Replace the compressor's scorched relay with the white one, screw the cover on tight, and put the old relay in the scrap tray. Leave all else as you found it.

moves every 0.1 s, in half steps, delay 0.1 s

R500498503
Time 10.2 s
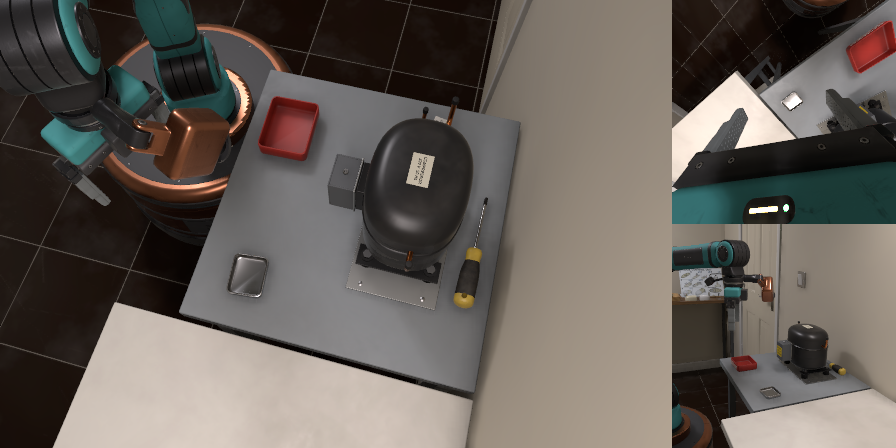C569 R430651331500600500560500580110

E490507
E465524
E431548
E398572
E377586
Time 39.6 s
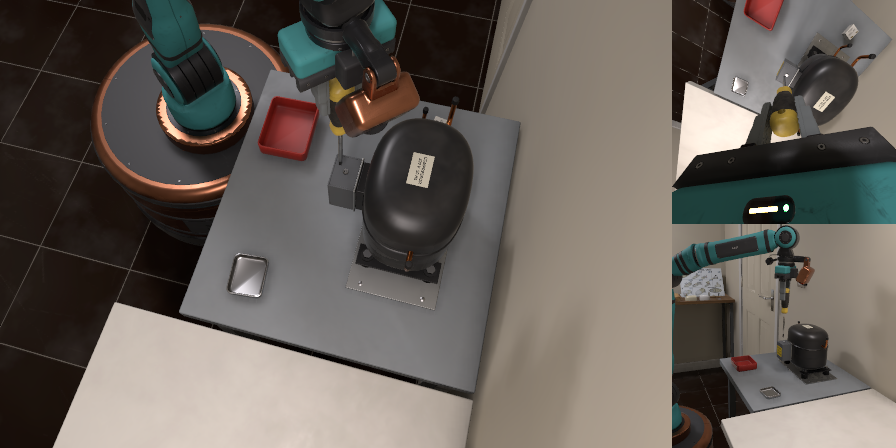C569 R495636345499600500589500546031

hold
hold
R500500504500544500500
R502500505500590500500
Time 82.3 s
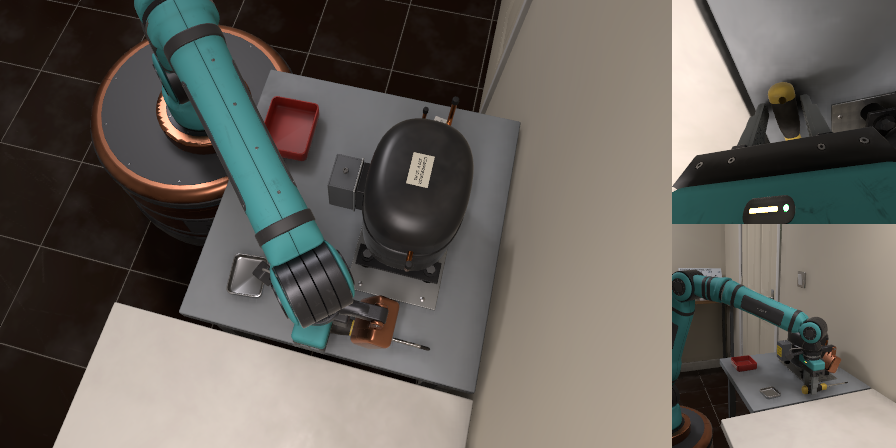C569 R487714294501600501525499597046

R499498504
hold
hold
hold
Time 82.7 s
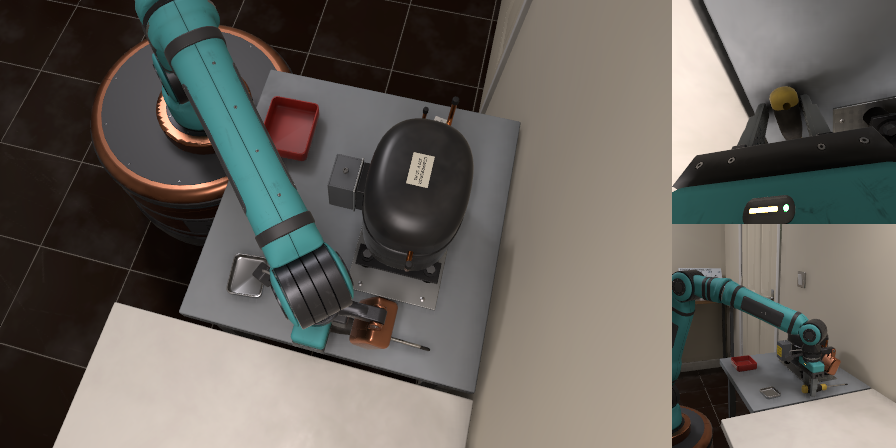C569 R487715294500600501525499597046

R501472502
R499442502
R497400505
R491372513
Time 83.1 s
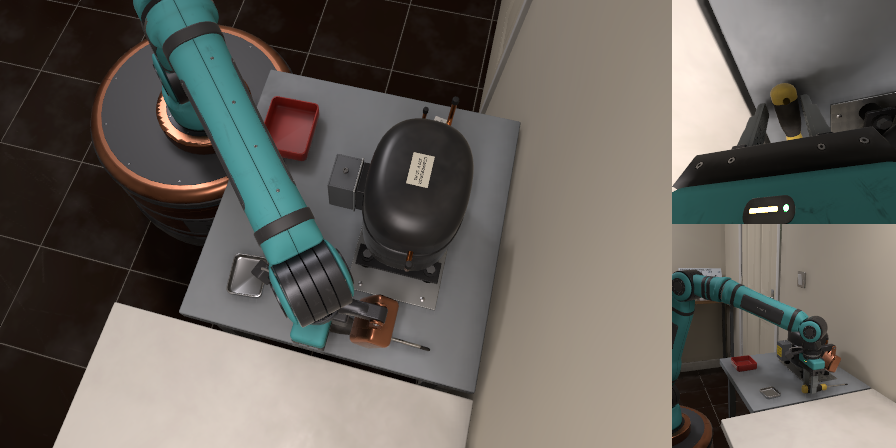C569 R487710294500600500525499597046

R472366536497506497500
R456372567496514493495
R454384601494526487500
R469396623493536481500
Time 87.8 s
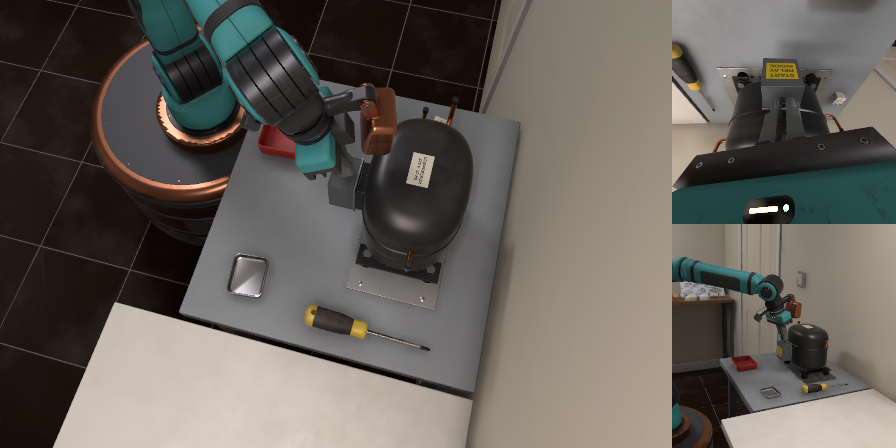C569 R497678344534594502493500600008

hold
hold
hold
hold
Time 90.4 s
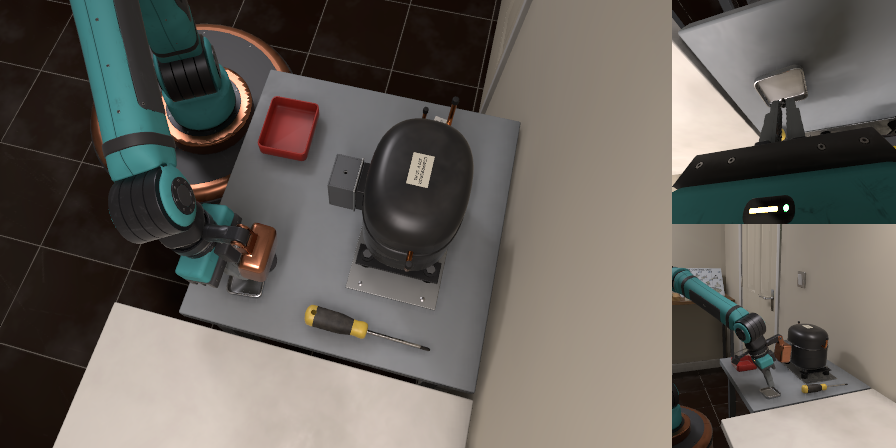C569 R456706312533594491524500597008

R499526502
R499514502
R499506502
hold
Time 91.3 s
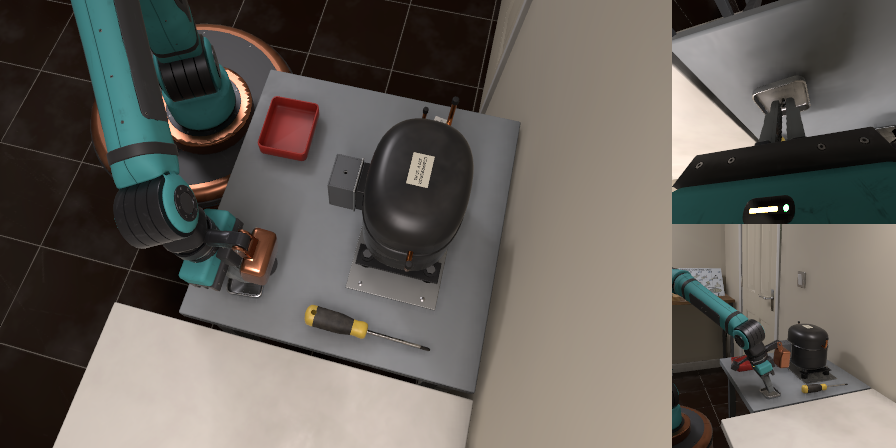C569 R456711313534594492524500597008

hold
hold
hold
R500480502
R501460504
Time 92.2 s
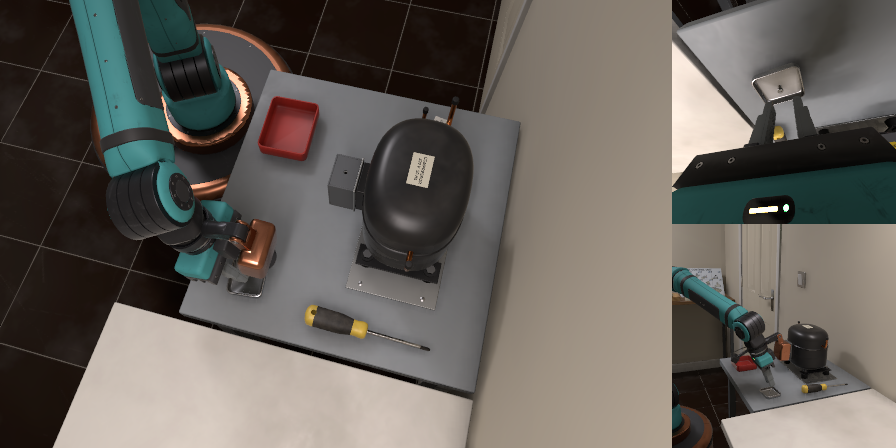C569 R458702314535593491524500597033

R571432591491500463500
R580428606489502457513
R586426610488502453500
R586424610488500454511
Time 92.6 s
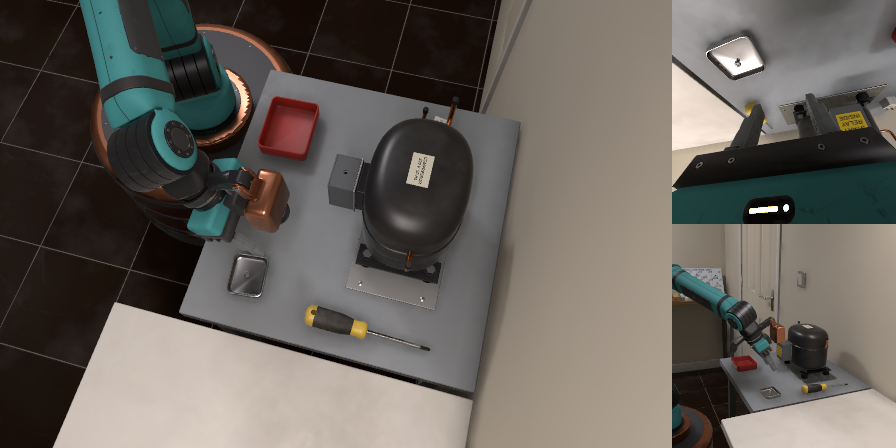C569 R468693327551585487525500597059

R583426606488500454500
R578432599491500457500
R567458574493500467500
R555482545496500478500
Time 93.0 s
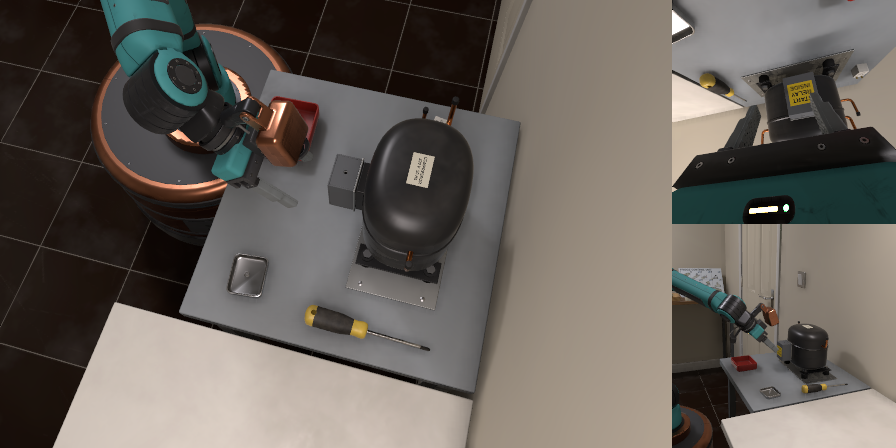C569 R482681345571568481525500597070

R536500519
R518502506498500494503
R505500503
hold
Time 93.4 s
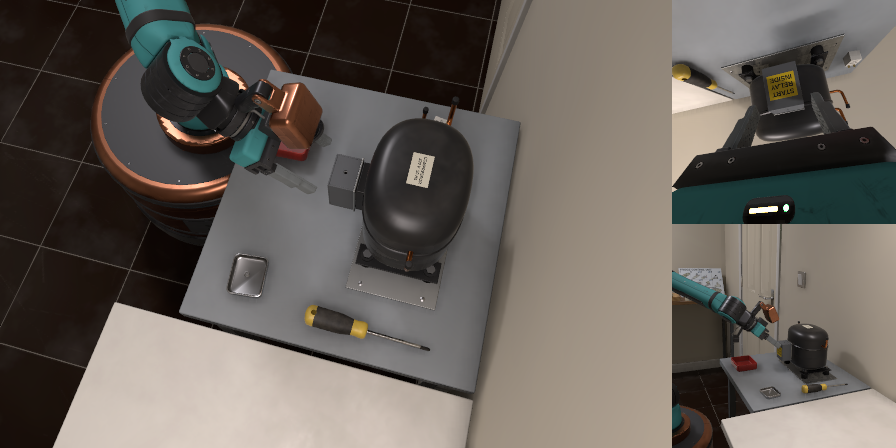C569 R487681347574564481525500597073

hold
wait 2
R514510498
R530524494501498502500
R545538490
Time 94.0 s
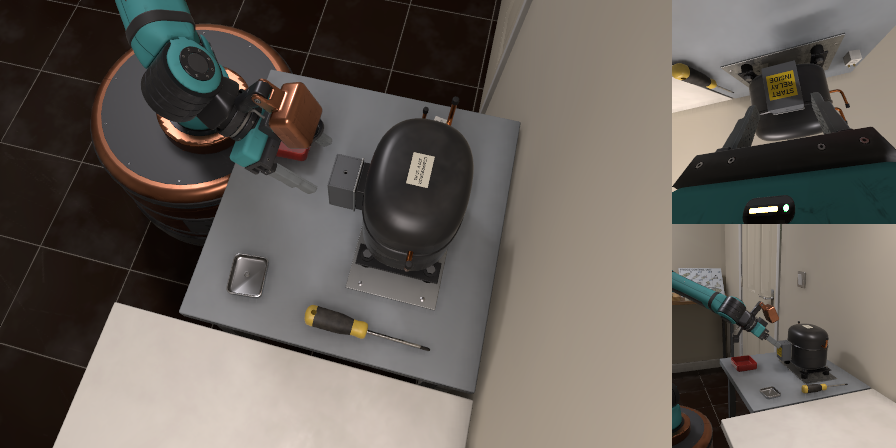C569 R488682347574564481525500597073

R548544487
R546542488
R539534492
R528522495
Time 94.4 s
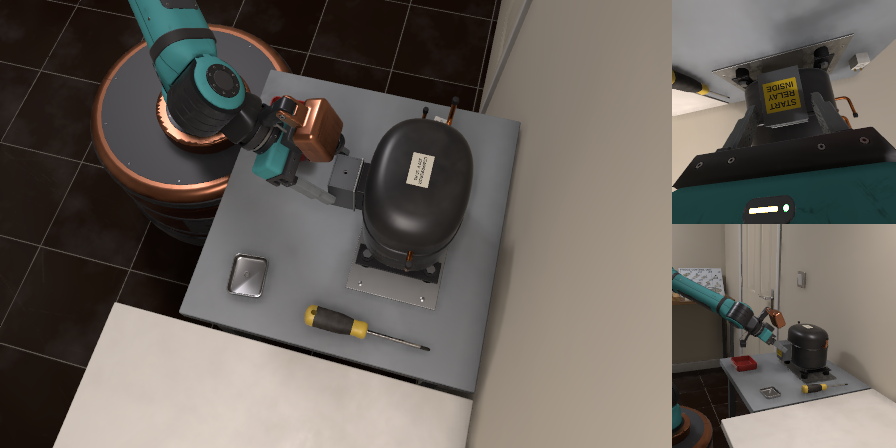C569 R495688345574565482524500597073

R514510498
hold
hold
hold
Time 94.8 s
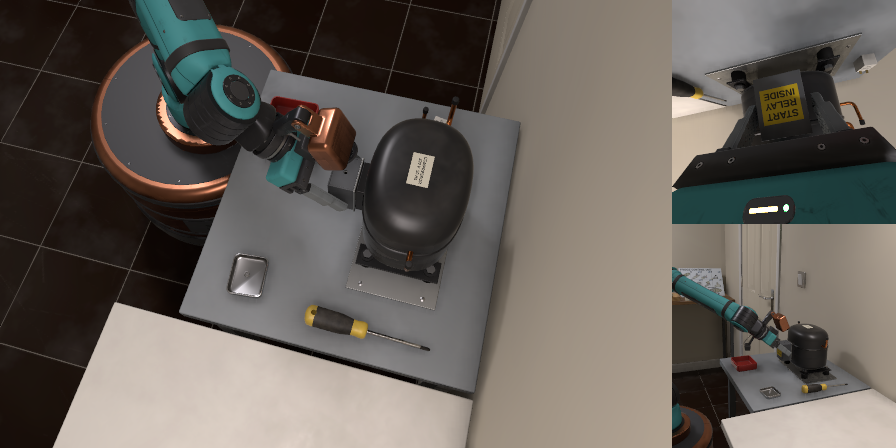C569 R498691344574565482524500597073

R499498502500500500460
R499498502500500500460
R499498502500500500460
R499498502500500500460
R499498502500500500490
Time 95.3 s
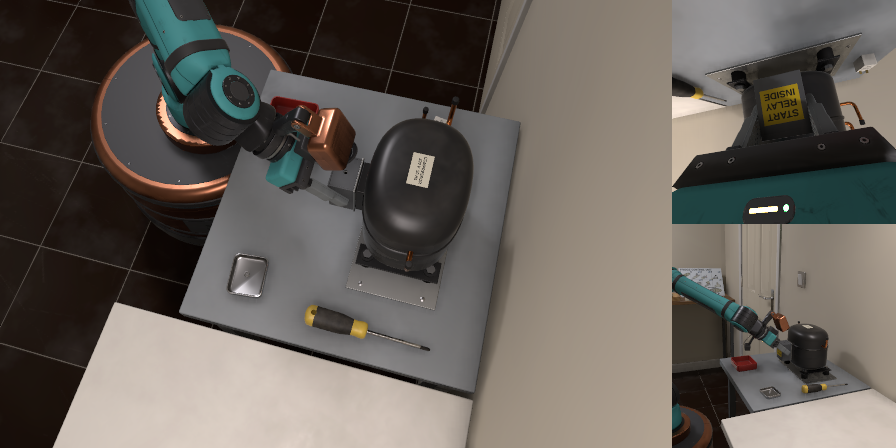C569 R498691344574565482524500597055

R499498502500500500490
R499498502500500500490
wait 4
R477498508
R454498514
R429496520
R421500514
R432510476
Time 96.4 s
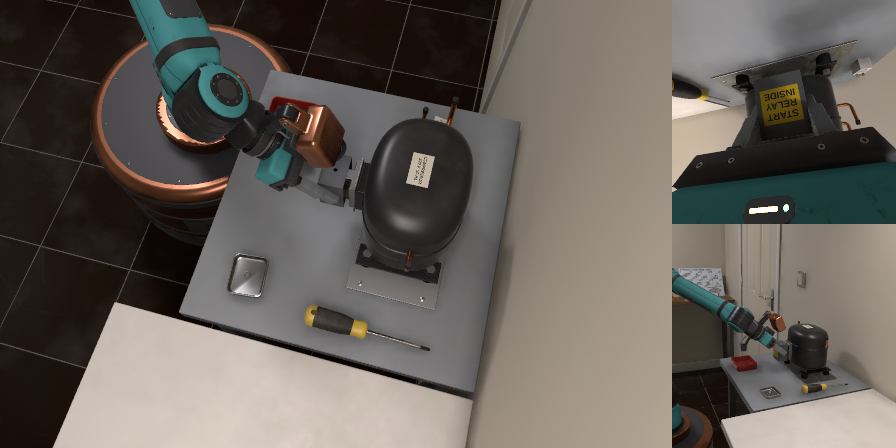C569 R491691346574564482524500597055

R452524432
R472536389
R482542371500500500500
R487540390
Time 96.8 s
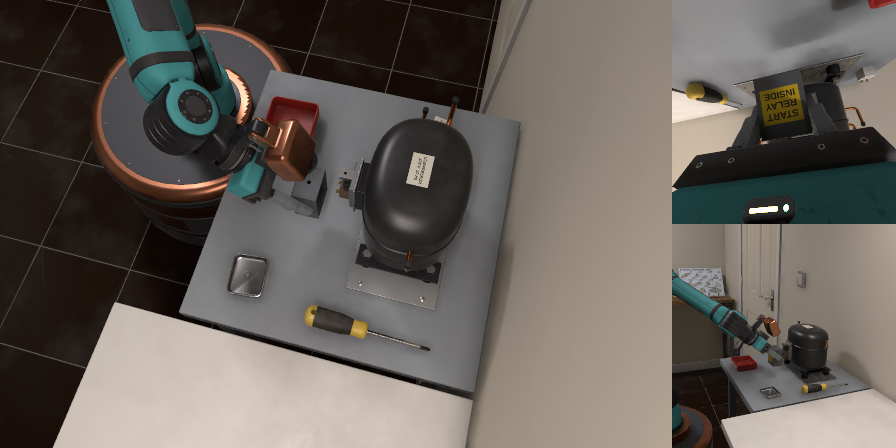C569 R484695335574565482524500597055

R491538422
R496526460
R498514484
hold
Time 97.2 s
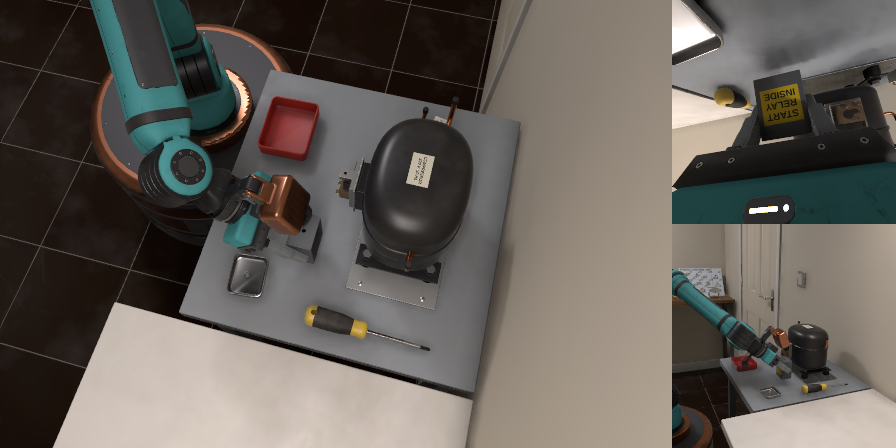C569 R482701322574564482524500597055

hold
hold
R500512502
R500528502
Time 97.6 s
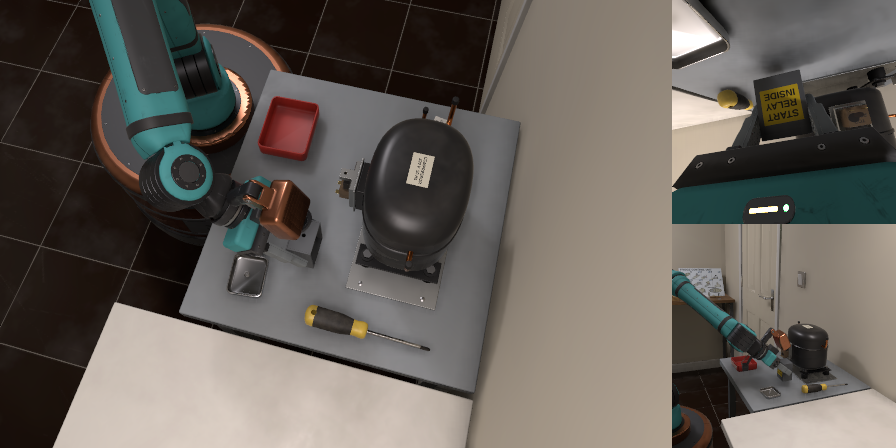C569 R482702322574564482524500597055

R500536502
R499530504
R499518504
R499506502500500502517
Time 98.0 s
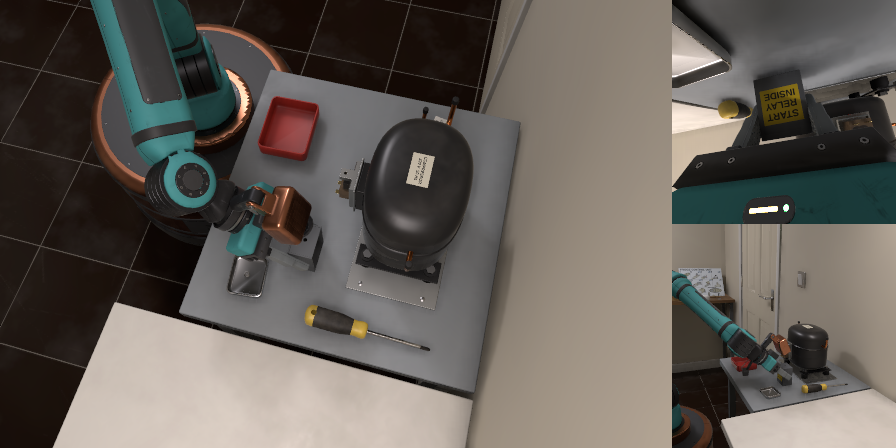C569 R482707322574564482524500597055

hold
hold
hold
hold
hold
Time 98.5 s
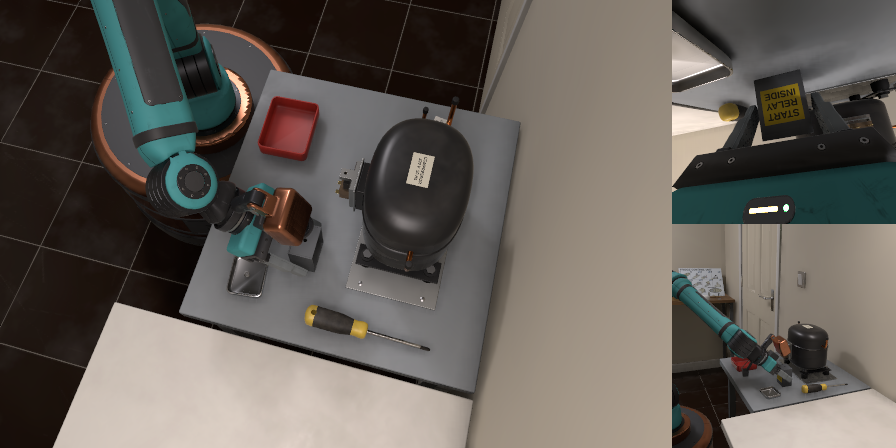C569 R482707322574565482524499597072

R483480506
R466458511
R438428518
R429408530499500496500
R461414559495500481500
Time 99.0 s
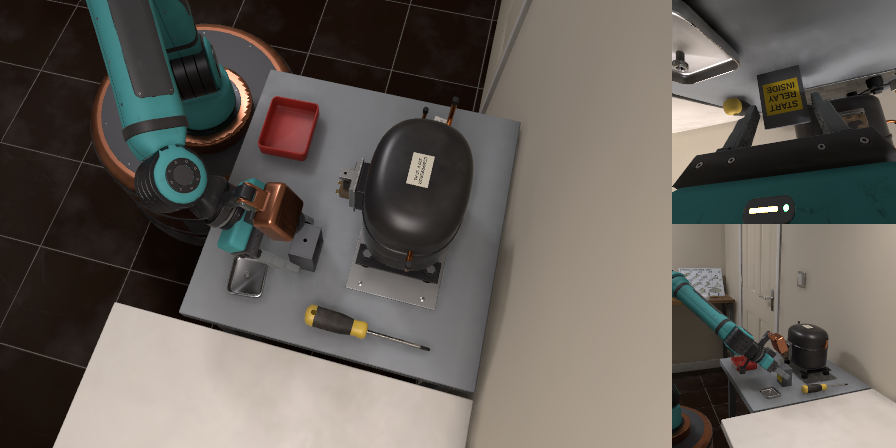C569 R477701323574565482524500597072

R508432595491500463470
R551454619488502452500
R570466622485502448500
R569482594487502458500
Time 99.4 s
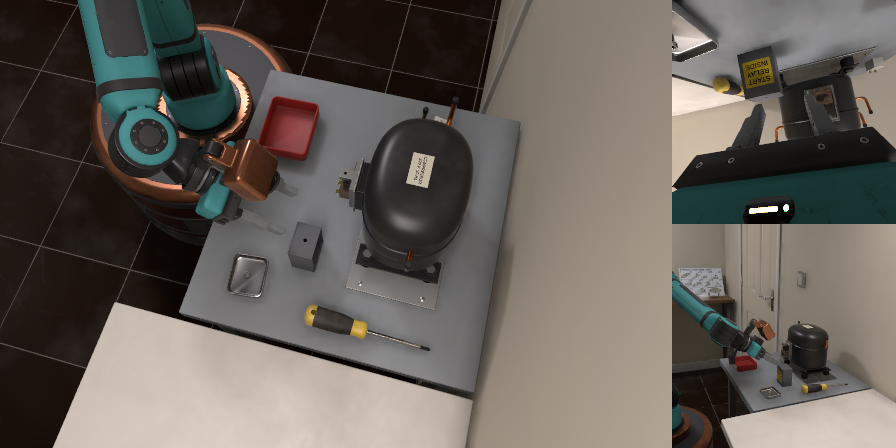C569 R476691335583553480524500597045

R561494559492500471500
R540502527
hold
hold
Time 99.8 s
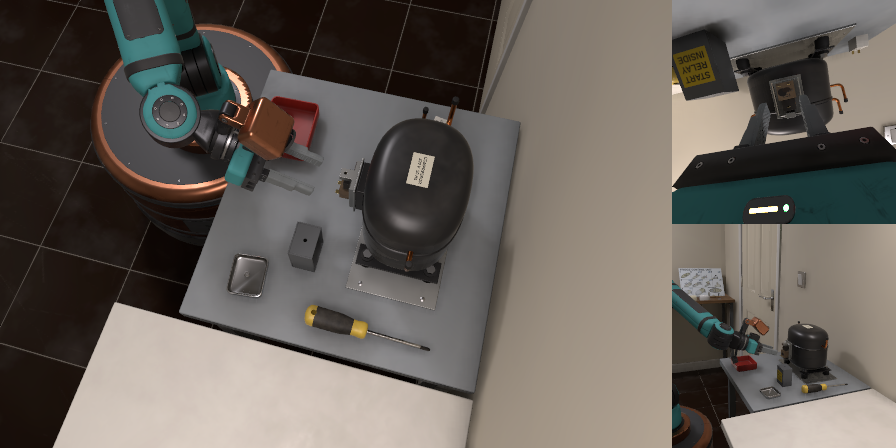C569 R486689347591535476525500597042

hold
hold
R521506494
R543514489
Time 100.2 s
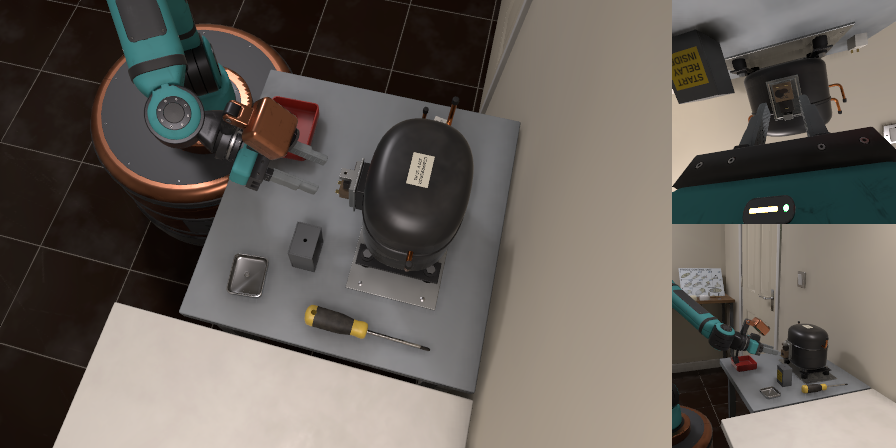C569 R487689347591534477525500597042

R560520484
R559522487
R541514491
hold
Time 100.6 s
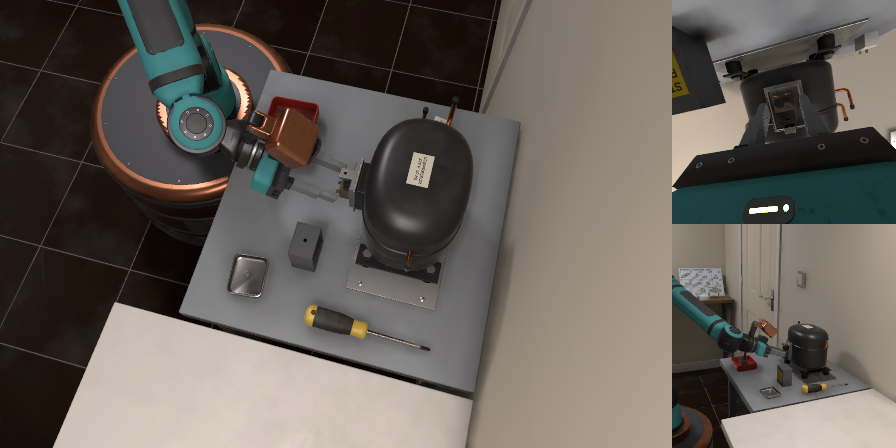C569 R495692345591534477525500597042

hold
hold
hold
R499496502498498501460
R499496502498498501460
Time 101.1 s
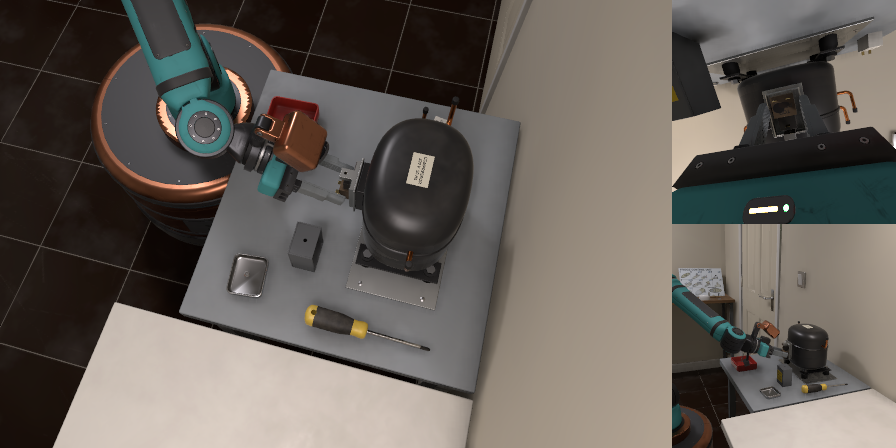C569 R497693344591534477525500597042

R498496501500500500460
R499498502500500500490
R499498502500500500490
R499498502500500498490
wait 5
R479498507
R458498513500500500500
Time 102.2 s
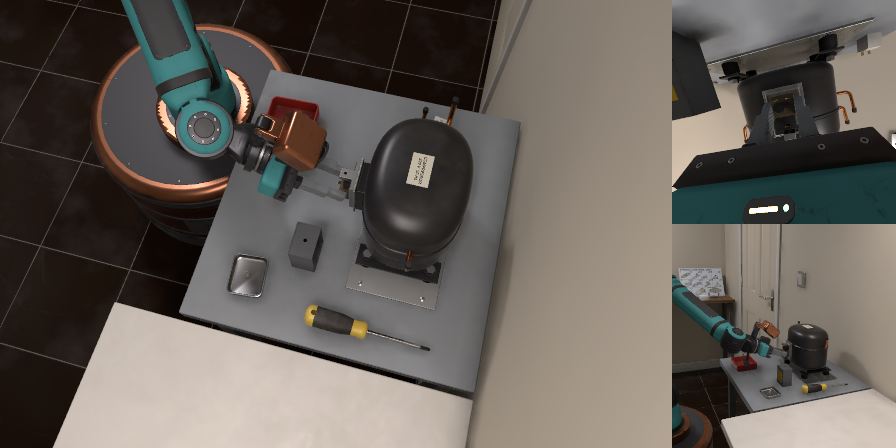C569 R497693344591534477524500597029

R433498521501500504500
R426500527503500512500
R440506540508496531500
R458512552513494552500
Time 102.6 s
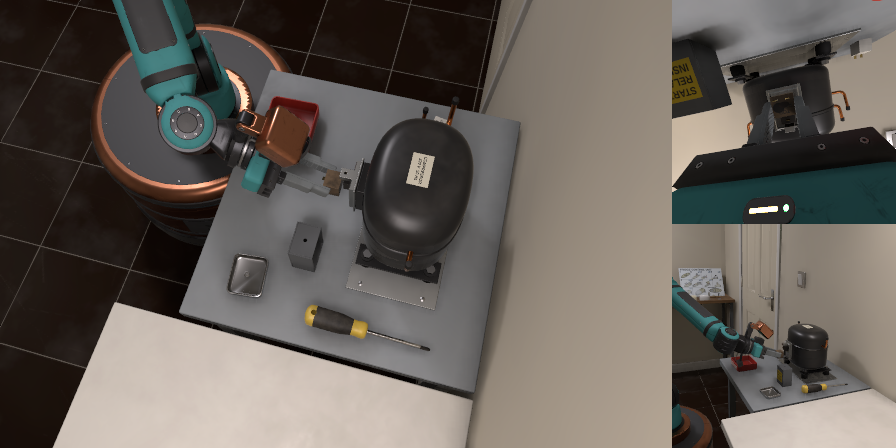C569 R489693346591535477524500597029

R470516561516494570500
R474516564517494580500
R472514566517494584500
R467512566517494586500
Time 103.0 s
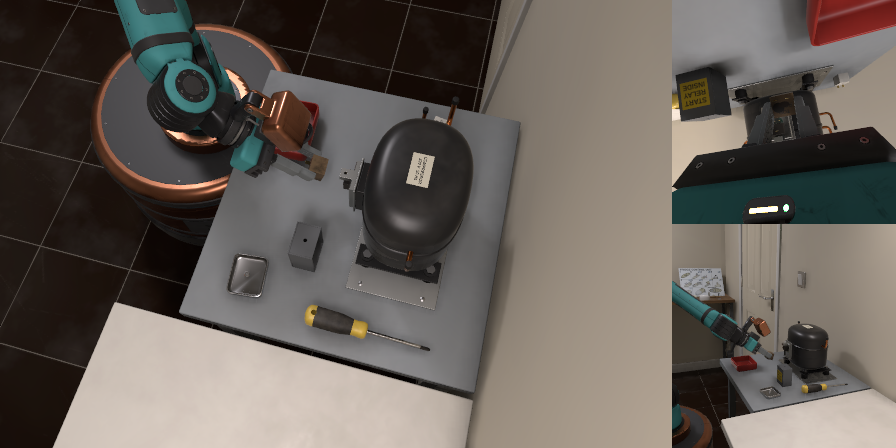C569 R483696357572568485521500598029

R464512573518492594500
R459512580518492602500
R454510588519492612500
R451504592519492621500
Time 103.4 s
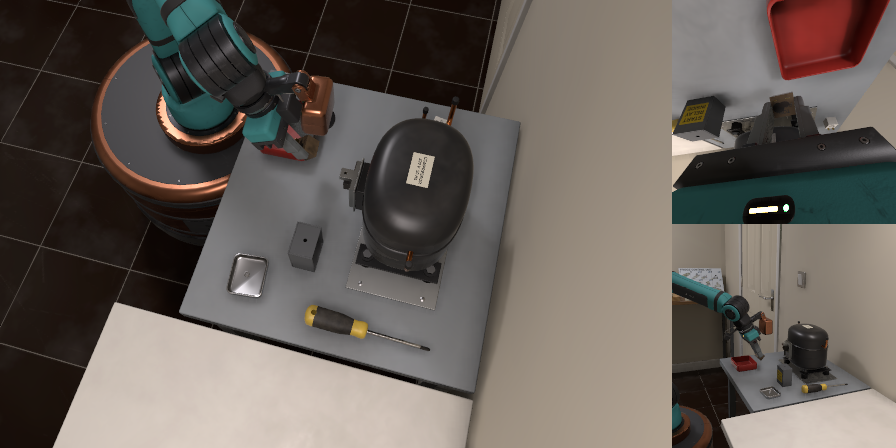C569 R478698367536593494517500599029

R455504582516492611500
R465510564511494587500
R478516542508496555500
hold
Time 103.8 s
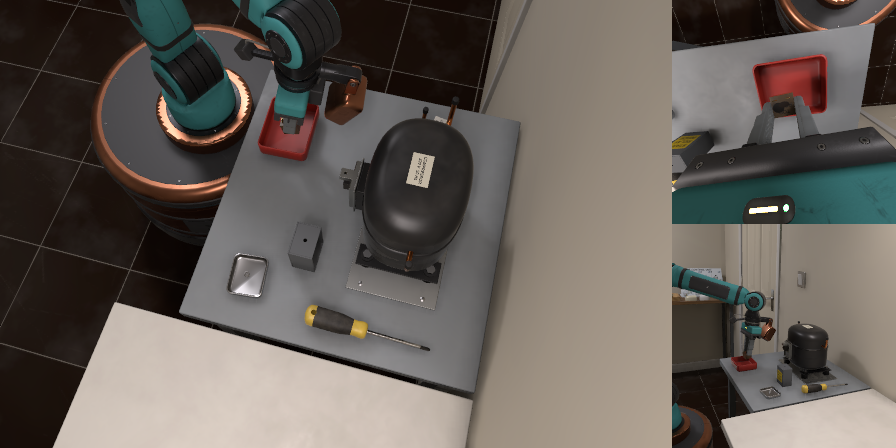C569 R471700380474596502513501599029

hold
hold
hold
hold
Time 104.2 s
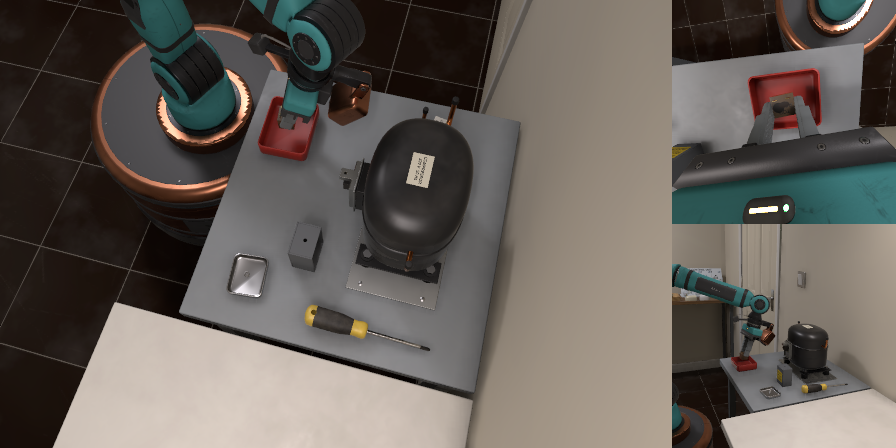C569 R470702382466594504512500599029

hold
hold
R498500500
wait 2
R498522502
R498542502
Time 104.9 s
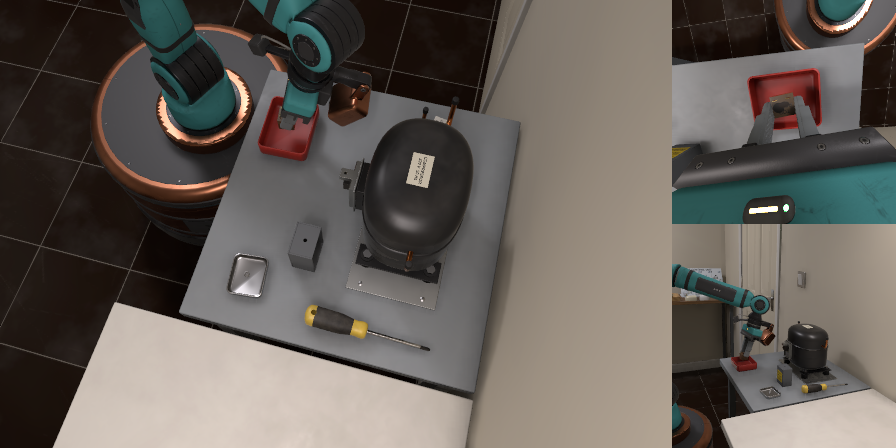C569 R470702382466594504512500599029

R498552500
R498546500
R498528500
R498512502500500500513
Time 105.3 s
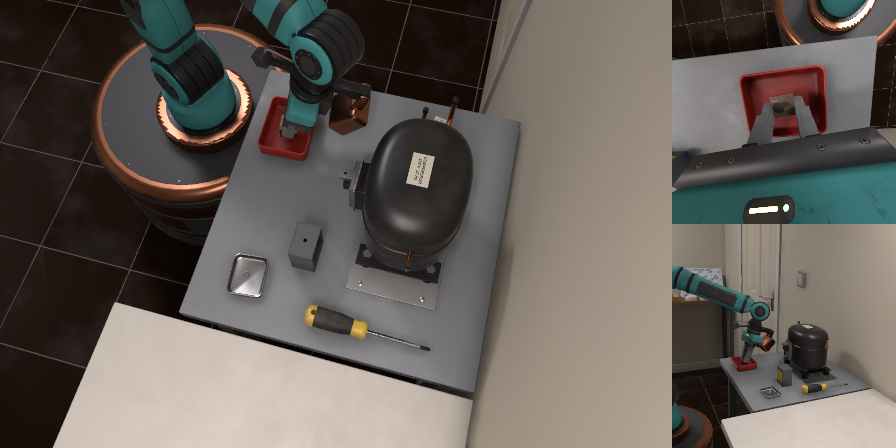C569 R470710382466594504512500599029

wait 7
R498498500
hold
hold
R502472500
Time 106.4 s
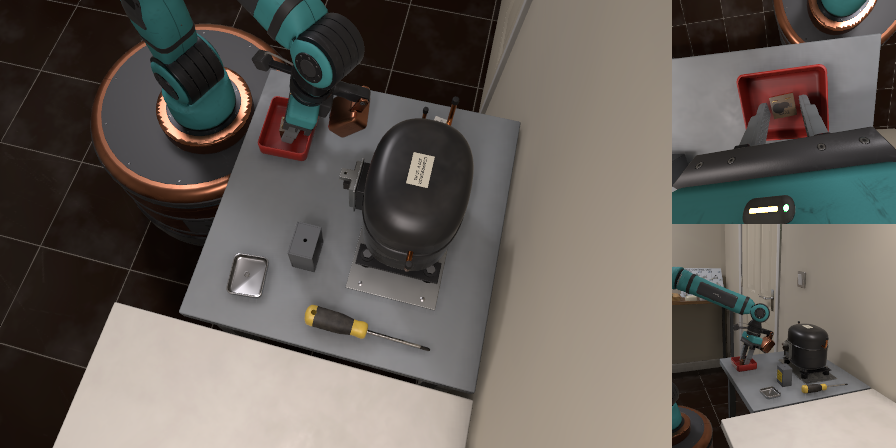C569 R470711382466594504512500599042

R508444499
R516404500
R530384500500492500500
R567408506500470502500
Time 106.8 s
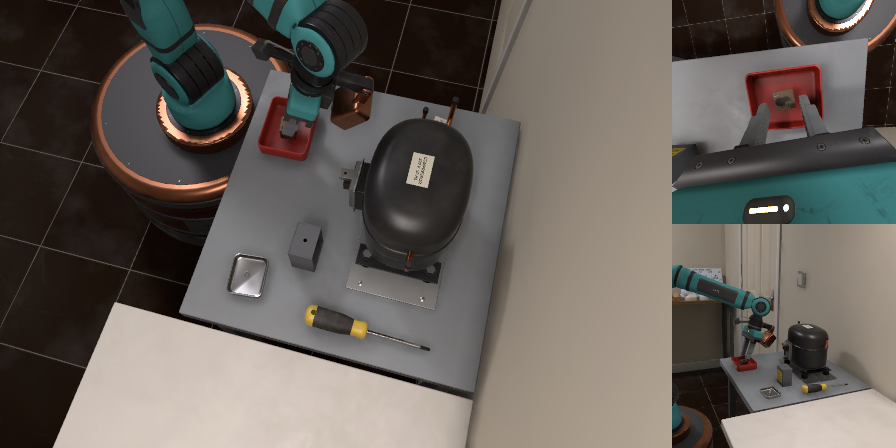C569 R472702382466594504512500599042

R610448510501444506500
R644490515501424508500
R660508516500414510503
R665512519497412508500
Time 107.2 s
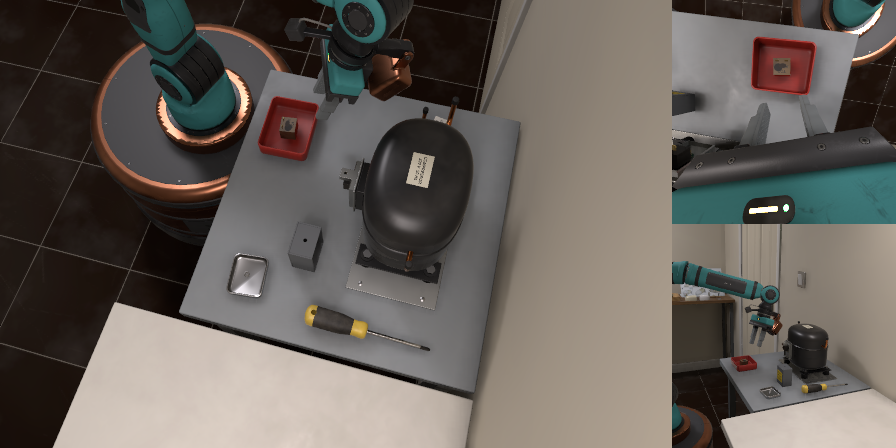C569 R488693383464593494483500599042

R666514519496412507500
R668514519495412507500
R668514519495412506500
R664514519494414506500
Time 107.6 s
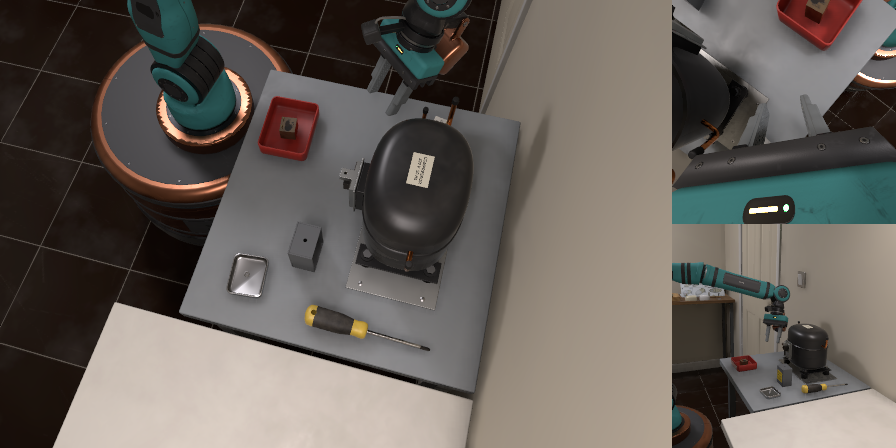C569 R515695385467591475439500579045

R653516516495418503500
R617522507494436503500
R575530498496458501500
R535526493497478499500
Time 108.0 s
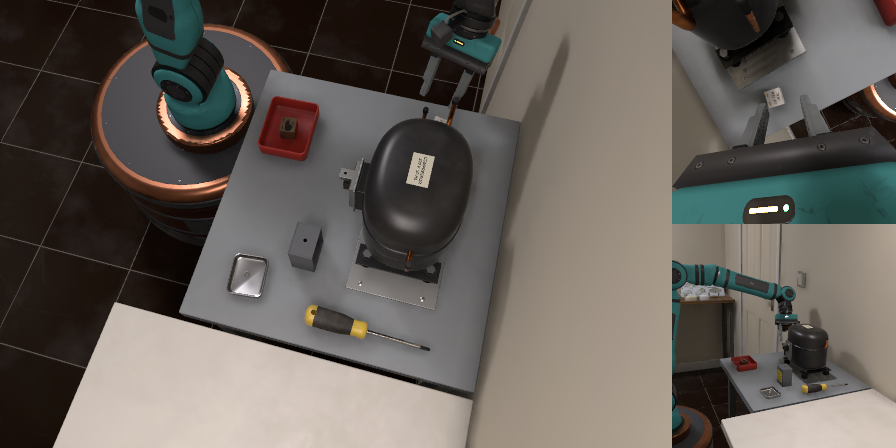C569 R538698388478589461412499548045

hold
hold
hold
hold
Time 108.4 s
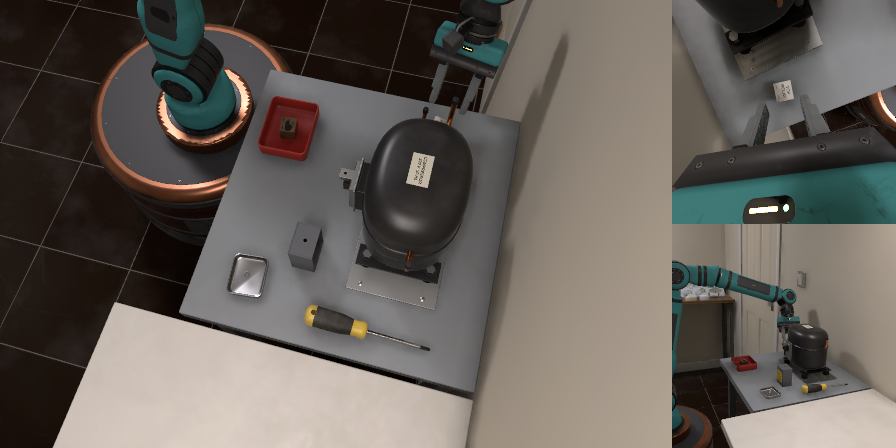C569 R541701387481589459409500542045

hold
hold
R497496499
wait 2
R491510491
R488524484
R485538476
R486544475
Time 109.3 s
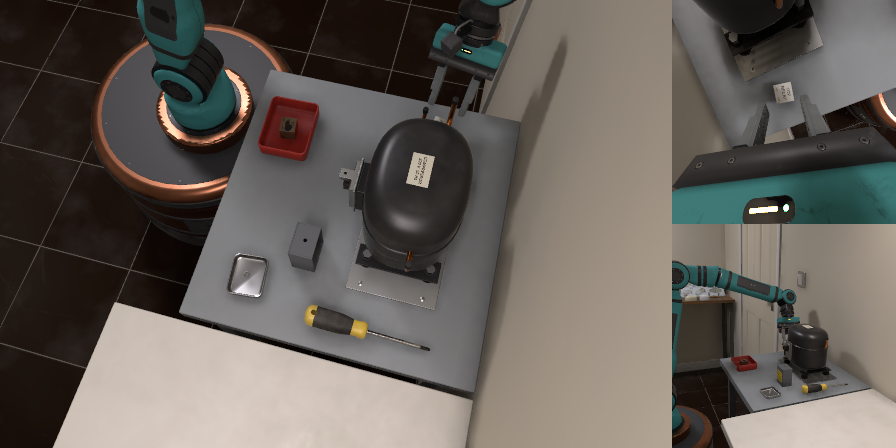C569 R540703385481589459409500542045

R487542477
R489536481
R491524486
hold
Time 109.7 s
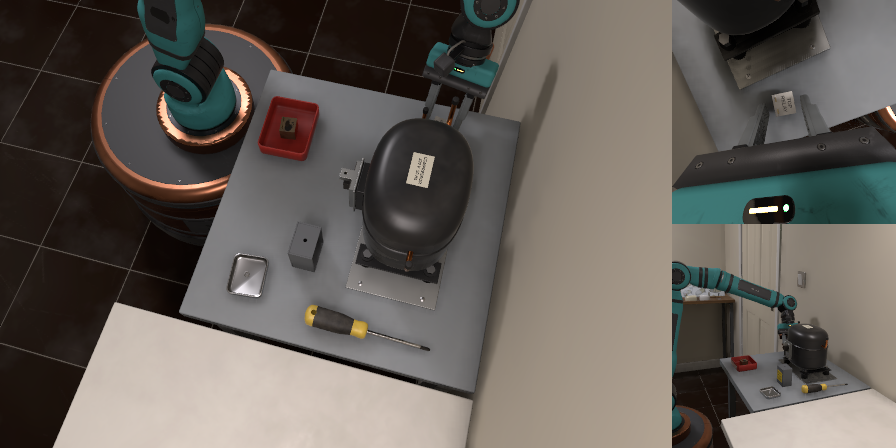C569 R538710382481589459409500542045

hold
hold
hold
R498498501500500500460
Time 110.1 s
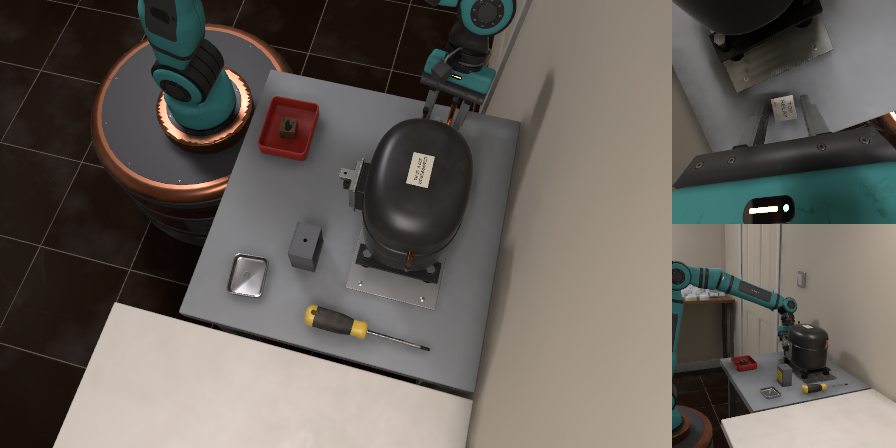C569 R538711381481589459409500542045

R498498501500500500460
R498498501500500500468
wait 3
R498474501
R494448501
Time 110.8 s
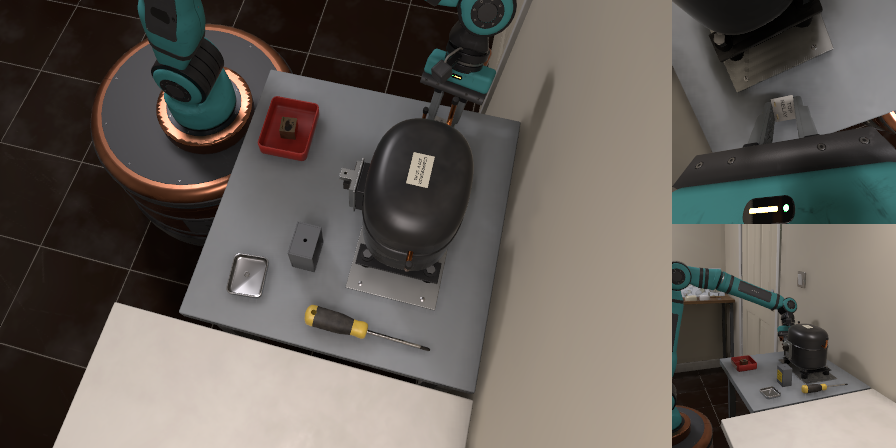C569 R538711381481589459409500542027

R482414504500504500500
R460396508500510500500
R422402517500524500500
R385422524500540500500
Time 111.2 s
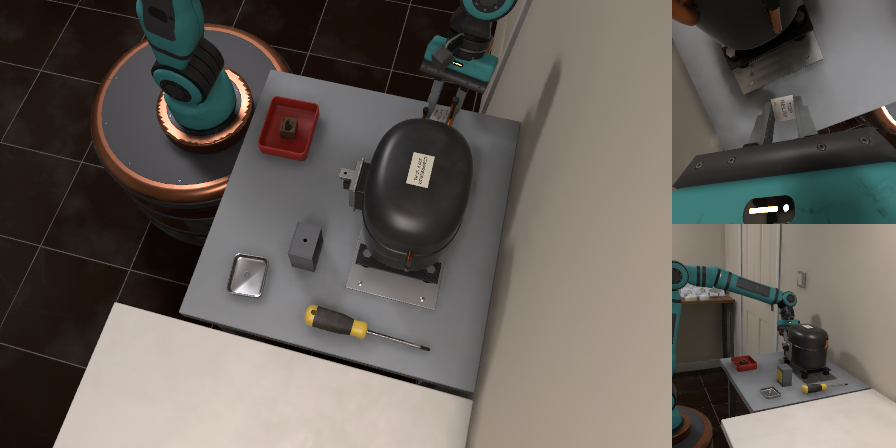C569 R535699382480589459410500545027

R356454530500570500500
R344482534500596500500
R348504532502618499500
R360522533501628501500
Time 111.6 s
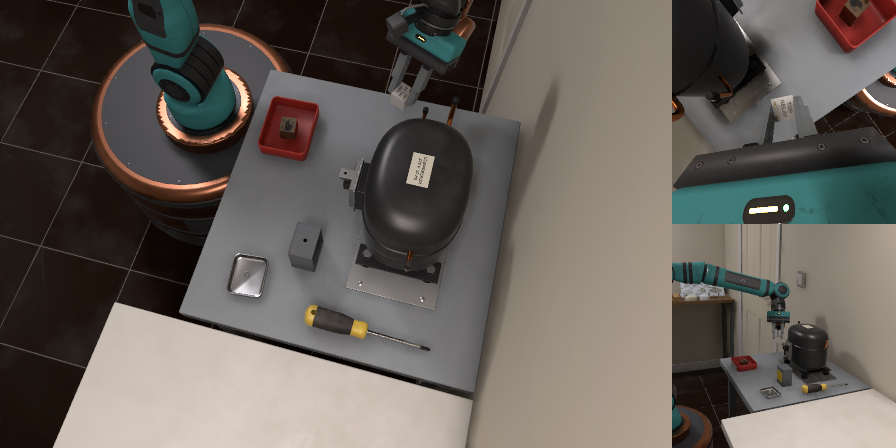C569 R513692387467589469433501574027

R389544526502628501500
R420566520501618503500
R462584509502590501500
R490588503502556500500
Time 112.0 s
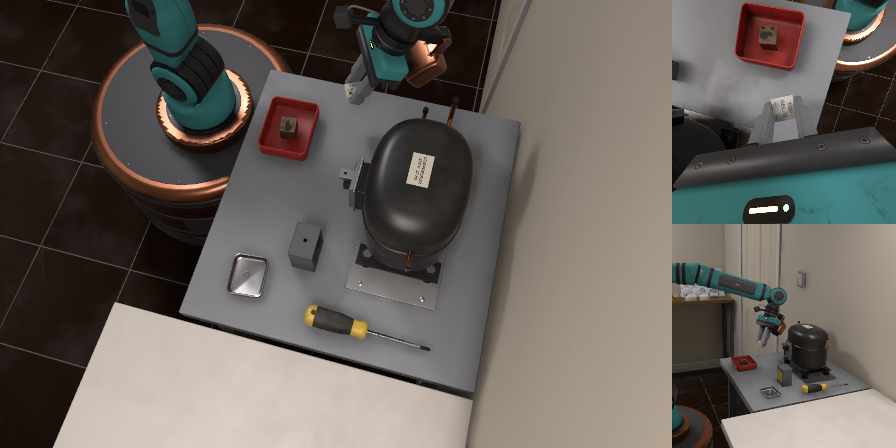C569 R496699391455589497494500600027

R504574500500526500500
R504552500500510500500
R502528500
R500510500500500500519
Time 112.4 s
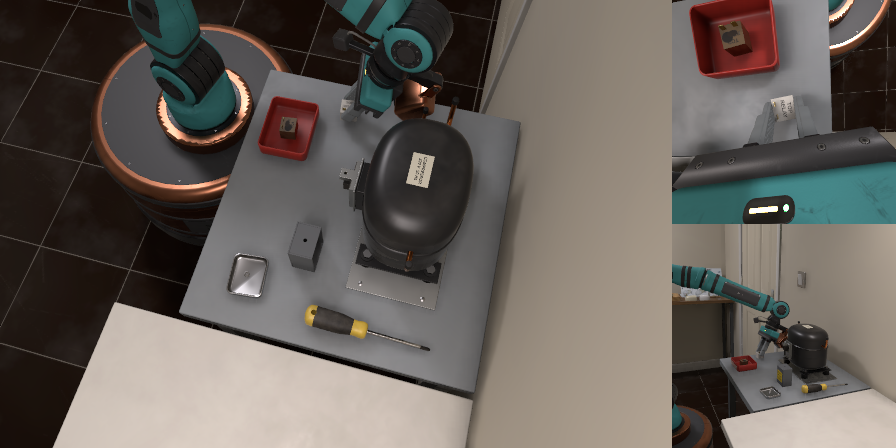C569 R496710391455589505512500599027

hold
hold
hold
hold
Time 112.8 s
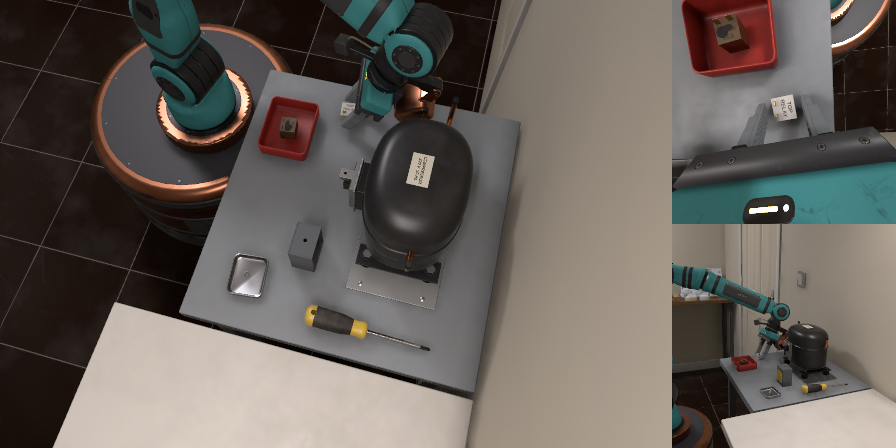C569 R497712390455589506512500599046

hold
R508478499
R520452500
R536418498500498498500
R538398499500488498500
R503416508500454496500
